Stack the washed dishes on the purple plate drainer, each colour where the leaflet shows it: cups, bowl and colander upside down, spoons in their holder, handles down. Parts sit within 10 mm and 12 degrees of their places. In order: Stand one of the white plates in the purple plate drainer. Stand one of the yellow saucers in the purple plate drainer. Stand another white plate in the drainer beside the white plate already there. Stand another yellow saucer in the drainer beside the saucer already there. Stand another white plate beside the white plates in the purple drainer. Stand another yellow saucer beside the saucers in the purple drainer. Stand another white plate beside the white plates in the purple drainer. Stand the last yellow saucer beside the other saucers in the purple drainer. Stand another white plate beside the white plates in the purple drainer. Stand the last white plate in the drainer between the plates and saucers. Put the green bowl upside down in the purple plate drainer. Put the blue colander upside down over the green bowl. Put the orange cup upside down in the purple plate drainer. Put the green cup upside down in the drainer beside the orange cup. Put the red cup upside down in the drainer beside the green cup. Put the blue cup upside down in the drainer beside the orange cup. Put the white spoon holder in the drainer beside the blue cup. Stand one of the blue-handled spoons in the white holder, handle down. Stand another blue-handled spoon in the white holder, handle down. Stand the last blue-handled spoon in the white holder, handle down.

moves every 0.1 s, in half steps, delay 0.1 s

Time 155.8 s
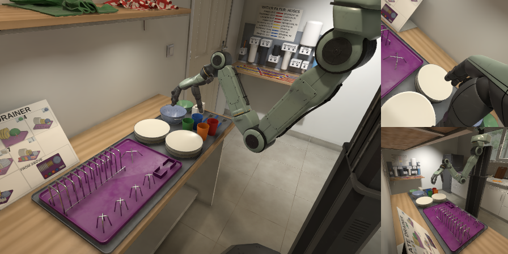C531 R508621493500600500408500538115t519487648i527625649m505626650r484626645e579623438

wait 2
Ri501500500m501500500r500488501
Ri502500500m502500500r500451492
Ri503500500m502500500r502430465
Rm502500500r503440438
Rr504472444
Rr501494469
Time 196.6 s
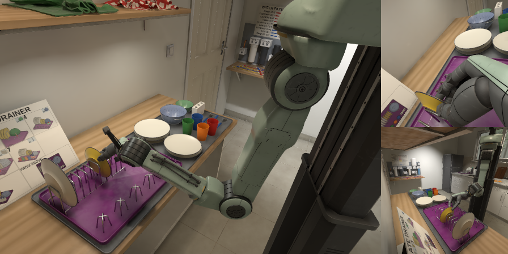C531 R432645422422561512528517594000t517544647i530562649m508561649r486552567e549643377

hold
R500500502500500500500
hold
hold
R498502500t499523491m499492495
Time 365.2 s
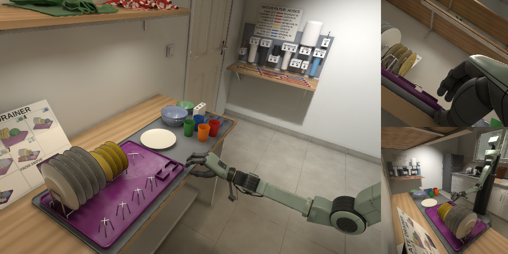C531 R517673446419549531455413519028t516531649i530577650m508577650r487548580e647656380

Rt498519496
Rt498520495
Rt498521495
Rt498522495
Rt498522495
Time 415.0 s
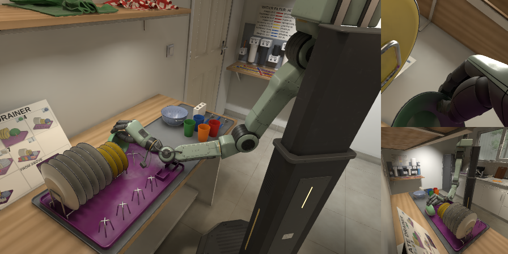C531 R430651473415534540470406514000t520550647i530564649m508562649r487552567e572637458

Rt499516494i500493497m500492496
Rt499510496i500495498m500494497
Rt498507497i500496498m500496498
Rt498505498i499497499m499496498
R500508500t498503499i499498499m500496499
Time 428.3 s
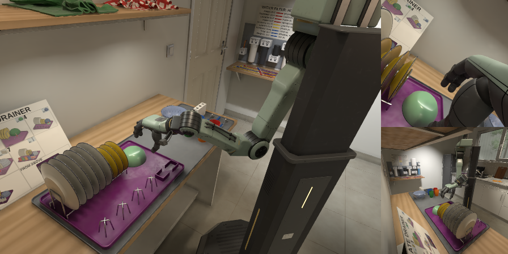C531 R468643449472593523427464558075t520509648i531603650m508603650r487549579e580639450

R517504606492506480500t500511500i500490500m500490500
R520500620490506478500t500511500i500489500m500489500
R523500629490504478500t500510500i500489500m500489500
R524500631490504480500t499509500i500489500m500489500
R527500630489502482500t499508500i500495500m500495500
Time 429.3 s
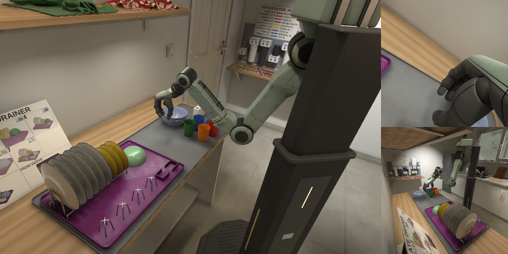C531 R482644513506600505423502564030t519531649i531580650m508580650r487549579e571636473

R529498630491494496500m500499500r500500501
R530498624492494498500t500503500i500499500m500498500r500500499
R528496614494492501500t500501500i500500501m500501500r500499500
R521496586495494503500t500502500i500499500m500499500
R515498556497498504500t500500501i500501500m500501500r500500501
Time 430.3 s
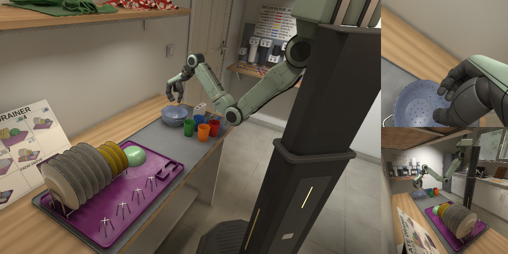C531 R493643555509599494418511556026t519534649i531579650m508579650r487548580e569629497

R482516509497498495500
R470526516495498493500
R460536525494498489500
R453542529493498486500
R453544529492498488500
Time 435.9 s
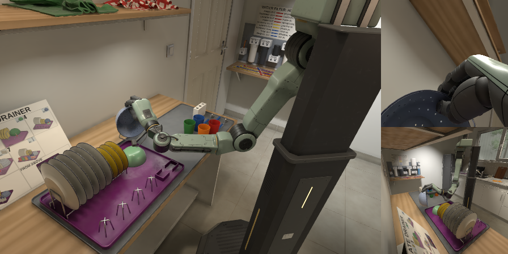C531 R440629494439524575485403518000t520548647i531563649m508562648r487551567e569636457

R489500483503488505500
hold
R500500500
hold
R500500502
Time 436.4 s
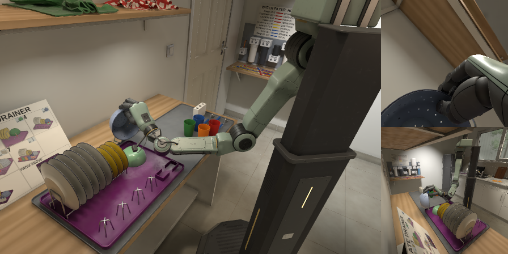C531 R437629488430518569488402512000t520548647i531563649m508562648r487551567e569636457

R500504502
R500510502
R499520504
R498528508
R498530508
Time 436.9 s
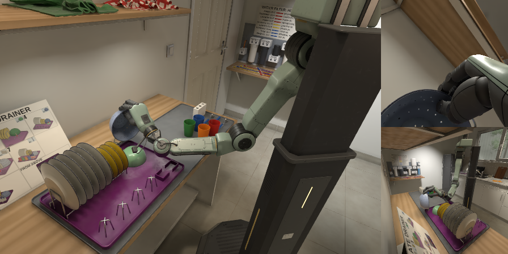C531 R436631489430518569487402512000t520548647i531563649m508562648r487551567e568636457

R499530506
R500522502
R500516500
R500512500
R500508500
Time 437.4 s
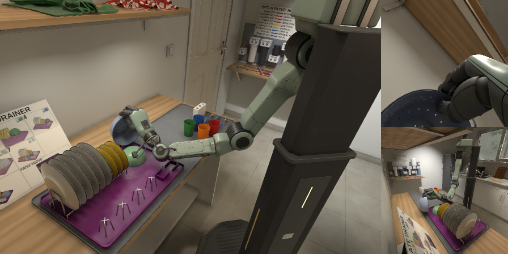C531 R436639490430517569488402512000t520548647i531563649m508562648r487551567e566635457

R500508500
R500508498
R500508498
Rt503523490i496486494
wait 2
Rt502520492i497488495m499490495r500501500
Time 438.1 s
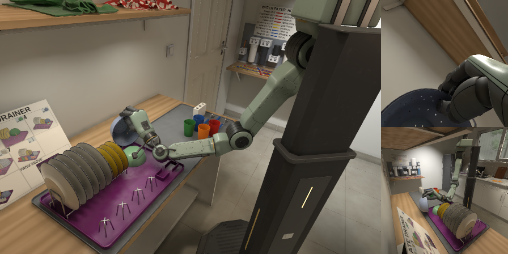C531 R436639490430517569488401512000t520549647i531565650m508564649r487552567e565634457

Rt502515495i497491497m499493497
R500508498t501511496i498492497m499494497
Rt501508498i498493498m500495498
R502508498t501506498i499494498m500495498
R505508495t501504499m500496498
R511506488499500496500t500503499i499494498
R516506481497502495500m500496498
R521504476495502495500t500502499i499495498
R524506472493504493500
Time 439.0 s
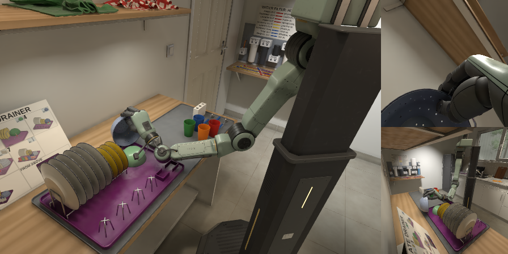C531 R438639488431519569487402513000t520548648i531566651m508565649r487552567e568635457

R524508470493504493500i499494498
R524510470495506493500t501501500m499496499r500499501
R524512472495508493500i498494498
R524514474495508493500m499495498
R524514474495508493500m500494497
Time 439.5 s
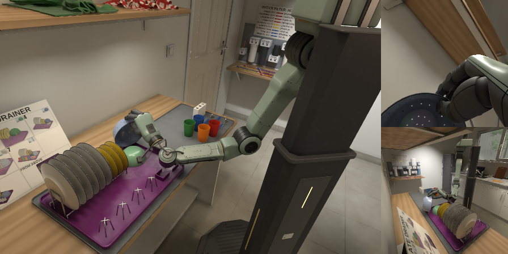C531 R445639480435525572483403519000t520548648i532567651m508566651r487551568e573638454

R521516476493508494500
R517518477493510494500r500500501
R513516478495510493500
R510516480495510495500
R508516479495510495500
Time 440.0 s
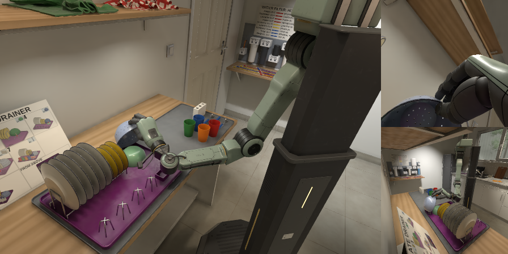C531 R451640473442530575482405524005t519544649i531567651m509568651r487551569e574637450

R504516478495510495500
R502516480493510493500
R500516482493510493500t501510497i499494498
R500516482493508494500
R498514487493506494500
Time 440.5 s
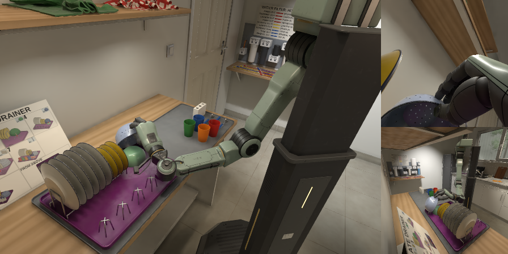C531 R453642467450533580483406529011t520540650i531568651m509570651r487551569e569635446

R497512493495504495500
R496512497495502495500
R498510500
hold
hold
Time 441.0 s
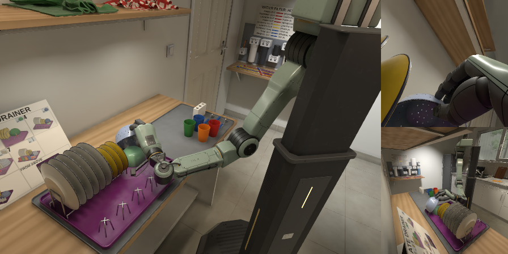C531 R453643465453535581483406531011t522540650i531568651m509570652r487551569e566633444

Rt500498500i500499500m500499500
Rt501498500i500499500m500499500
Rt502499500i500499500
Rt502499499
Rt500498499
Rt499497500
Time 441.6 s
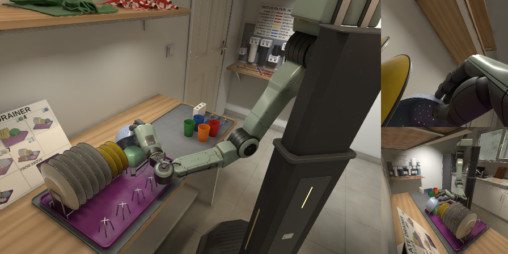C531 R453643465453536581482407532014t523538649i532570652m509571652r487551569e567634444

Rt498495500m500499499
Rt498494501
Rm500499500
Rt499495500i500499499
Rt499496500
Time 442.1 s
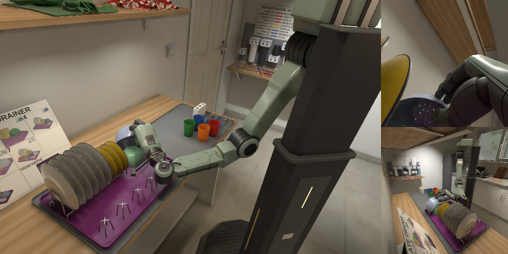C531 R453643465453537580482407532021t521531650i532570652m509572652r487551569e567634444

Rt499496500
R498508502t499494500i499498500
R500508500m500498499
R500508498
R503510495
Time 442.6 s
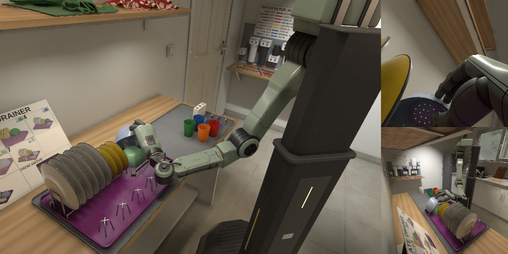C531 R453644465453537580482407532029t520523650i532570652m509573652r487551569e567634444

R506512491
R506512489
R506512489
R506510493
R505508497i500499500
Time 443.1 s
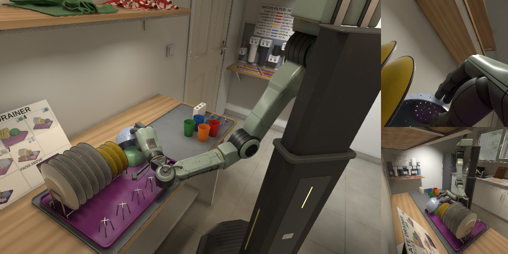C531 R455645461453537580482407532029t520523650i531569652m509572652r487551569e567634443

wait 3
Rm500499500
Ri499500500m500501500
Ri500501500
Rt500499500i500501500m500501500
Rt500498500i500501500m500501500
Rt500497500i500501500m500501500
Rt500495499i499506499m500505499
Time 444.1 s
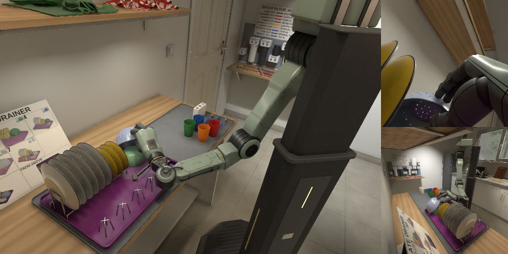C531 R455646461453537580481407532032t520522650i532572652m510574652r487551569e568634442

Rt500495499i500510498m499511498r500498505
Rt500495499i500515497m499515497r500498508
Rt500494500i499518498m499513499r500498508
Rt500492500i499514500m499510500r500499505
Rt500489500i499511500m500509500r500500503
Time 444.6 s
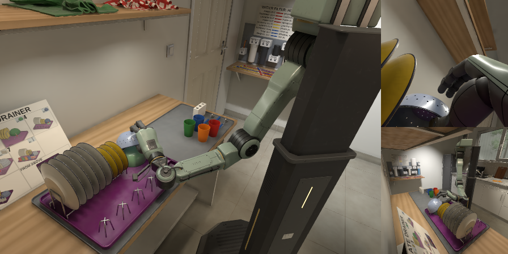C531 R455646461454537580481407532054t520515649i531587649m509589650r487549576e568634443

Rt500486499i500509500m500510500r500500502
Rt500485499i500510500m500510500
Rt500484498i500510500m500511500
Rt500485498i500510500m500511500
Rt500486497i500510500m500511500
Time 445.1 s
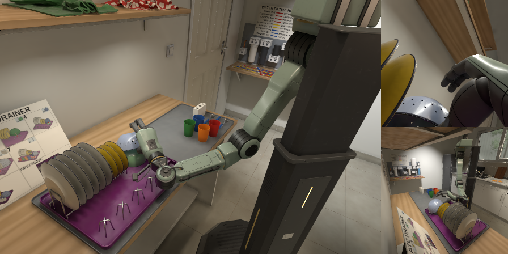C531 R455646461453537580481407532091t519494648i530605650m508604650r487549579e568634442

Rt501492498i500508500m500508500
Rt501497499
Rt501499499
R486506489498498498500t501501500
R461510472495498497500t501503500
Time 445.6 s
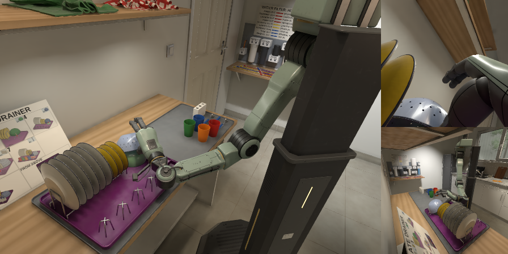C531 R455646461453537580481407532112t520485646i530615650m508616650r487549579e568634443

R456518467489496494500t502503501
R477528475484494489500t502504501
R497534487480492488500t502502501
R504536493478492487500t502499500
R501536496480492486500
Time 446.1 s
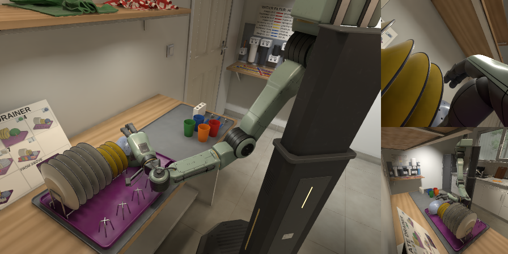C531 R448652454453550573473413542103t522494648i530615650m508616650r487549579e562630439

R498536498482492486500t498499500
R498530498484492489500
R498524498487494491500
R500518500491496494500t498501500
R500512500493498496500
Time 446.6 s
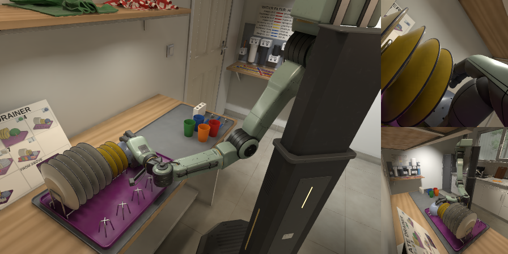C531 R448662452456566560460425553105t521492648i530615650m508616650r487549579e566633441

R500508498496498497500
R502504492
R505504487
R506502483500500500500
R508502479t501497500
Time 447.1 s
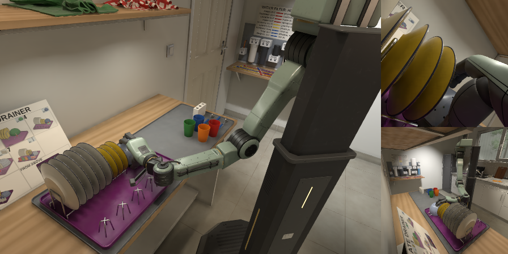C531 R448663451456569557458428555100t519497648i530615650m508616650r487549579e566633441

R509500477
R508492479t501496499
R510480480498498498500
R520466484495496495500t500495500
R529456488491494492500
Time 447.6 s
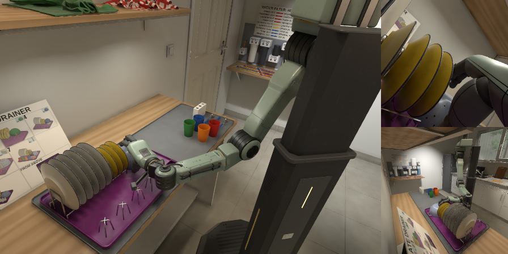C531 R450661445456570557457428555103t520494648i530615650m508616650r487549579e567633439

R536452493488490487500
R541454498485488485500t500501500
R545454501483488484500
R548454506481486482500t500502500
R551456508482484480500t500502500
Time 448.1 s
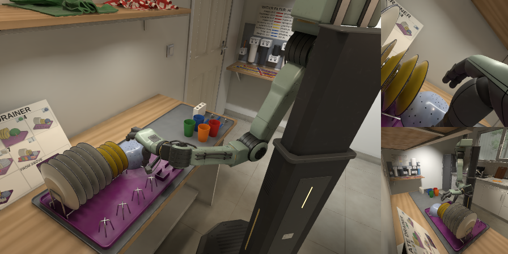C531 R461649442461582542443442559105t520491649i530615650m508616650r487549579e578638444

R549460510482484480500t500503500
R541466510483486482500
R527478508490492488500t499503500
R512492502497498495500
hold
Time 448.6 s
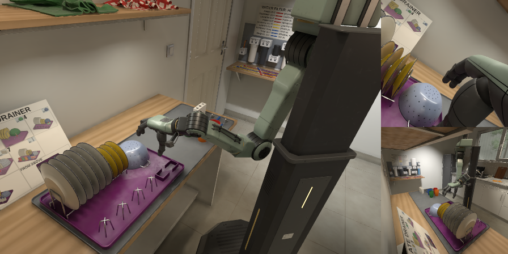C531 R473640444470592524427462557102t520495649i530616650m508616650r487549579e583640449

hold
hold
R487504516500496492500
R471508533502492482500
R450516557502486472500
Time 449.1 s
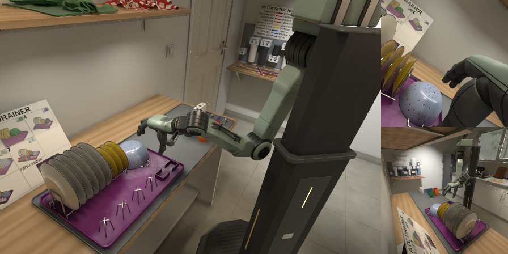C531 R473640445473593523426464556100t519497649i530615650m508616650r487549579e582640449

R431524578501476464500
R425526589500468461500
R424524593498464461500
R430526586495460464500
R438532575490458469500
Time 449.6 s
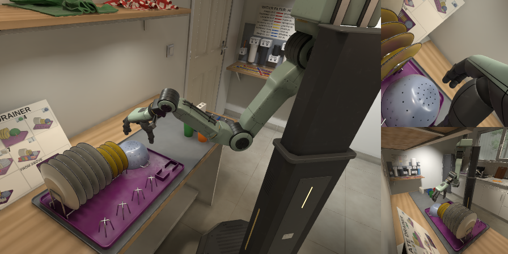C531 R456647465501598521407494535100t519497649i530616650m508616650r487549579e561632456

R446536567485458473500
R457538552482460478500
R468540538479464483500
R478542526478472487500
R489546512481480492500
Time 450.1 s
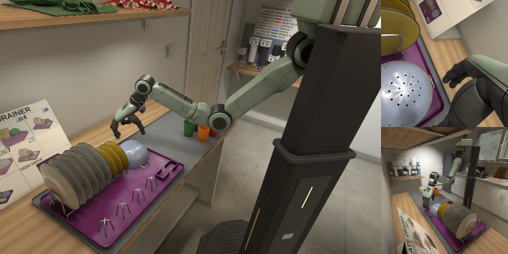C531 R443657481521597511402521496100t519497649i530616650m508616650r487549579e542620470

R500546500488488498500
R507538493
R512528492
R512514490
R514510491
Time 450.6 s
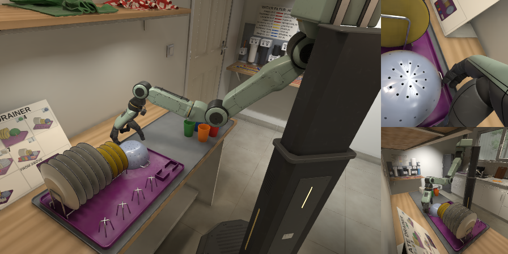C531 R443668482524597504404524484100t519497649i530615650m508616650r487549579e541618474

R514508491
R512504490m501496500
R512504490m502494500
R510504490
Rm503491501
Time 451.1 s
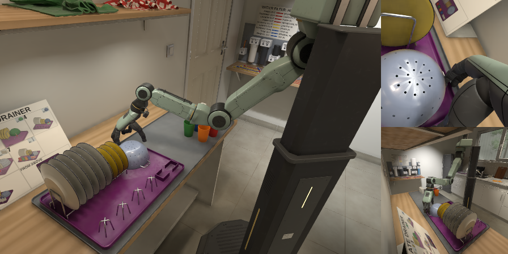C531 R445668481522597505404523485103t519497649i530616650m506622649r487549579e544621472

R505504495m504489501
R500502498m504488501
R495494503m505487501
R491482506m504487500
R489466506500502498500m503488500
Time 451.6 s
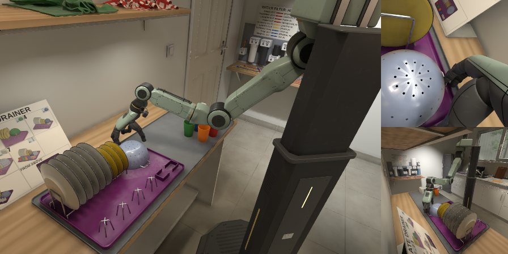C531 R444668481523597505404523485102t519497649i530616650m508619650r487549579e543620473

R491448504505508503500m500498500
R502446492513516509500m498506500
R517450477520528514500m498507500
R530456465521534518500m499505500
R541460449518538522500
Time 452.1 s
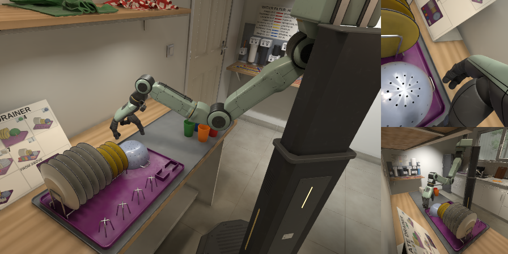C531 R444656480518598510402518500099t519497649i530616650m509613650r487549579e544621469

R552466435515542526500
R561470429512542529500
R572472419509542535500
R577474412505540536500
R579476412503534537500
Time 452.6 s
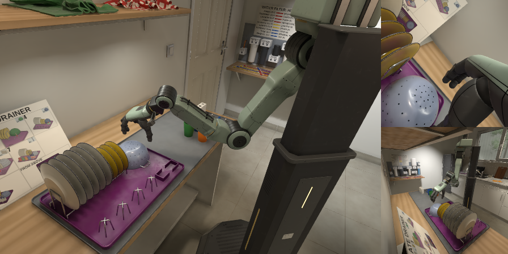C531 R458646463496598520409488539100t519497649i530616650m509615650r487549579e565634455

R574478419501526537500
R553484439498518528500
R532490464498510518500
R513498484
R503502496
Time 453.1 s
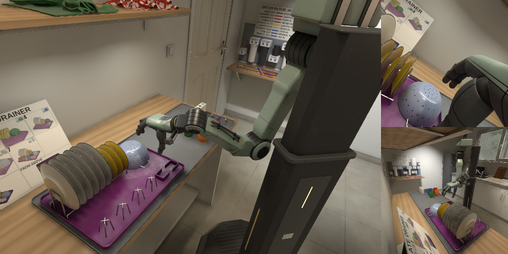C531 R473640444471593523427463557100t519497649i530616650m509615650r487549579e583640449

R500500498500500500500
hold
hold
hold
R501500504t500501500i500499500
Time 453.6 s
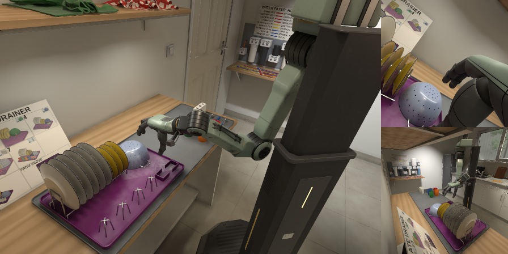C531 R474640443470593524427462557100t519497649i530616650m509615650r487549579e583640449

R506500520497498495500t500504500i500495500m500496500
R516498542493496493500t500507500i500492500m500493500
R530494573490494490500t500510500i500490500m500490500
R542492596489492485500t500511500i500494500m500489500
R543490601488490487500t500505500i500494500m500495500
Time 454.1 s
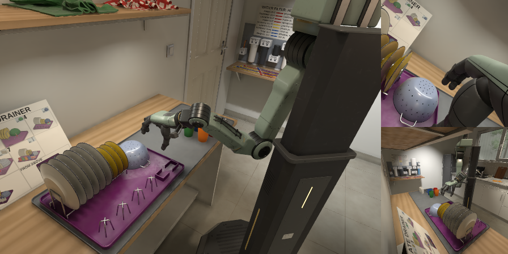C531 R478639453475595518424469557086t519504649i530608650m509609650r487549579e586641453

R542490594490490490500t500504500i500495500m500496500
R543488590493492493500i500497500
R542488586495492495500t500501500i500498500
R540488584495492495500t500501500
R540488584496492497500t500505500i500496500m500497499r500500499
